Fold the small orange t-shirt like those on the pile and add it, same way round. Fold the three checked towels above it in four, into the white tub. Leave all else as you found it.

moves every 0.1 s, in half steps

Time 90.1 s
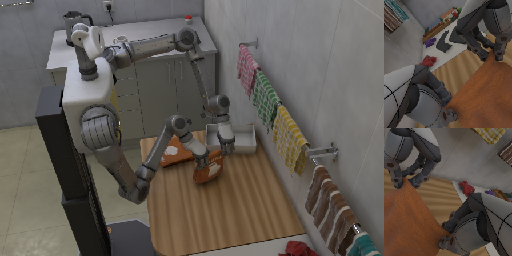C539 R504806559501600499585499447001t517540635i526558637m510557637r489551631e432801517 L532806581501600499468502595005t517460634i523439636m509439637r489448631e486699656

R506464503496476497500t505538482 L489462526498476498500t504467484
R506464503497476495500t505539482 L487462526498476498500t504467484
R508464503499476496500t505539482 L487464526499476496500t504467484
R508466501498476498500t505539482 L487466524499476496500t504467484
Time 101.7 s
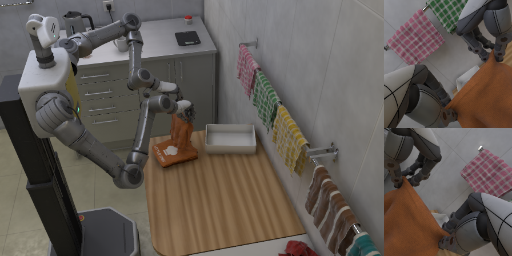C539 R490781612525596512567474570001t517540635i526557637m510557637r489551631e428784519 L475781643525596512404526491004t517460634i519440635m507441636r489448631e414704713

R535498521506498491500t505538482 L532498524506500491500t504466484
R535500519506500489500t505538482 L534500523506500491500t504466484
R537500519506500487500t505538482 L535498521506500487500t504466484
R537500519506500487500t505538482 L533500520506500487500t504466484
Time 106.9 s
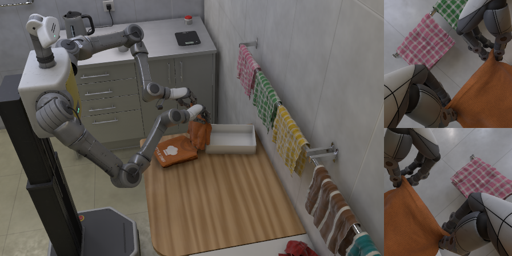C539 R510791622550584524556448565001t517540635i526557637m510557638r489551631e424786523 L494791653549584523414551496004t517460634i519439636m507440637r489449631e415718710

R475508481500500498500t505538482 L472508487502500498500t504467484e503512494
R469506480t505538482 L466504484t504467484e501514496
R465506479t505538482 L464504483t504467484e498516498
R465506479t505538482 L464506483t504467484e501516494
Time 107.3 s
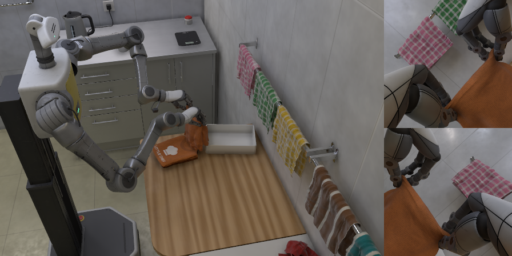C539 R504793619550583524556448565001t517540635i526557637m510557638r489551631e419790519 L488793650550583524415552497004t517460634i519439636m507440637r489449631e415720709

R466506477t505538482 L464506483502500498500t504467484e501518494
R467508480500500498500t505538482 L466508484t504467484e501518494
R471510480t505538482 L468510486t504467484e501518494
R473512483t505538482 L472510487500500498500t504467484
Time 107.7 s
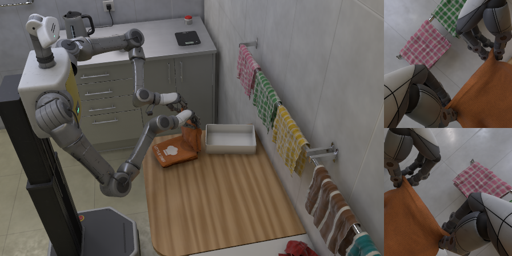C539 R497795615551583524555447564001t517540635i526557637m510557638r489551631e413793516 L481795647550583525415553497004t517460634i519439636m507440637r489449631e415724709

R475514483t505538482 L472512487t504467484
R477516483t505538482 L474516489t504467484
R476518485502500498500t505538482 L474518489t504467484
R476520485t505538482 L476520487502500498500t504467484
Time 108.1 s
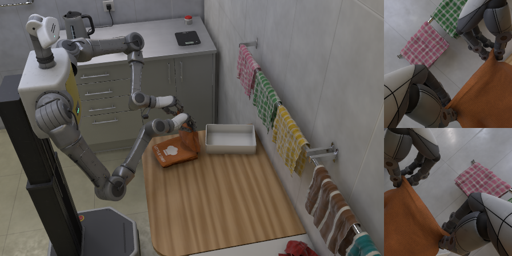C539 R492798613551582524555446564001t517540635i526557637m510557638r489551631e408795513 L476798645551582524415553497004t517460634i519439636m507440637r489449631e415728708

R478522486t505538482 L476522489t504467484e502522488
R479524484t505538482 L476522489t504467484e502520488
R479524484t505538482 L477522490t504467484e500522490
R476526485500500498500t505538482 L476526489t504467484e498528489
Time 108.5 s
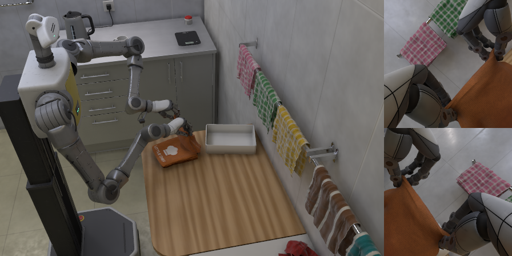C539 R487803611552582525555446564001t517540635i526557637m510557638r489551631e401797511 L472803643552582525416554497004t517460634i519439636m507440637r489449631e415733705

R478526486t505538482 L476526489502500498500t504467484e498528489
R478528486t505538482 L476526489t504467484e498528487
R478528486t505538482 L477526490t504467484e498526489
R478528486t505538482 L477526490t504467484e498526489
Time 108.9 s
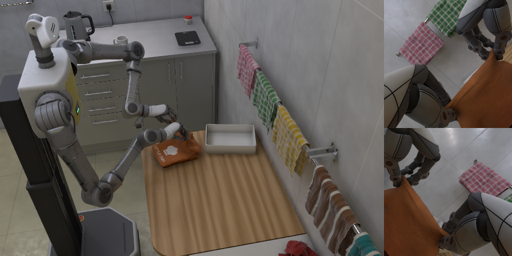C539 R483808609553581525554445564001t517540635i526557637m510557638r489551631e394799510 L467808640552581526416555498004t517460634i519439636m507440637r489449631e415739703

R478528486t505538482 L477526490500500498500t504467484e496528489
R478526486502500498500t505538482 L477526490t504467484e496526489
R478524486t505538482 L476526489t504467484
R478524486t505538482 L476524489t504467484
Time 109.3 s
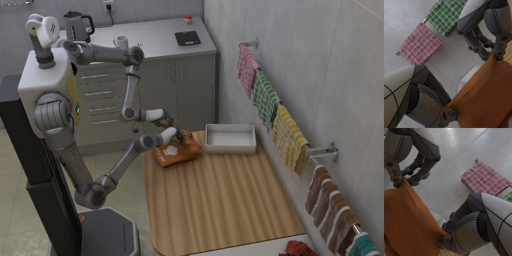C539 R479813606553581525554444563001t517540635i526557637m510557638r489551631e387801509 L463814638553581526417555498004t517460634i519439636m507440637r489449631e414744701

R478524486t505538482 L476524489502500498500t504467484
R478524486500500498500t505538482 L477524490t504467484e485534493
R478524486t505538482 L476524489t504467484e474540497
R476524485t505538482 L475522491500500498500t504467484e474538497
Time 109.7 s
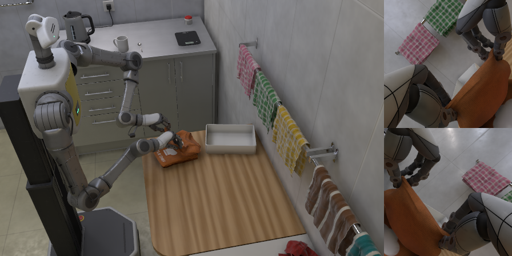C539 R475818605554580526554444563001t517540635i526557637m510557638r489551631e380802508 L459818636553580526417556498004t517460634i519439636m507440637r489449631e411751699

R476524485500500498500t505538482 L476522489t504467484
R476524485t505538482 L476522489t504467484
R478524486t505538482 L476522487502500498500t504467484e479532492
R478522486t505538482 L477522490t504467484e468538496
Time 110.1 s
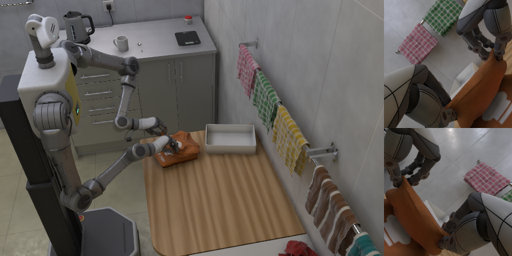C539 R470823602555580526553443563001t517540635i526557637m510557638r489551631e372803508 L454823634554580526418557498004t517460634i519439636m507440637r489449631e407758698

R476524485500498498500t505538482 L476522489t504467484e471536495
R476524485t505538482 L476524489t504467484
R478524486502500498500t505538482 L477522490500502498500t504467484e477528492
R480522486t505538482 L477522490t504467484e471530495
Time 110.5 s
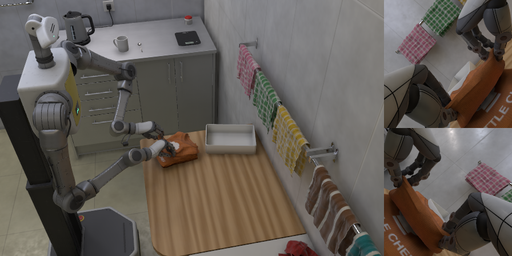C539 R466827600555579526552443563001t517540635i526557637m510557638r489551631e364803509 L450827632555579527418557498004t517460634i519439636m507440637r489449631e402765696

R480520488t505538482 L479518492502500498500t504467484e471530495
R484516489t505538482 L485514495t504467484
R489510492t505538482 L489510496t504467484
R495506493t505538482 Lt504467484
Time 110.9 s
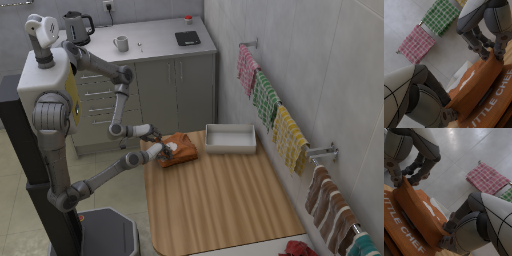C539 R462831599556579527552442563001t517540635i526557637m510557638r489551631e359803510 L447831631555579527418558499004t517460634i519439636m507440637r489449631e398769695

Rt505538482 Lt504467484
Rt505538482 L498500500t504467484
Rt505538482 Lt504467484
Rt505538482 Lt504467484
R499500496500500498500t505538482 L496500499500500498500t504467484
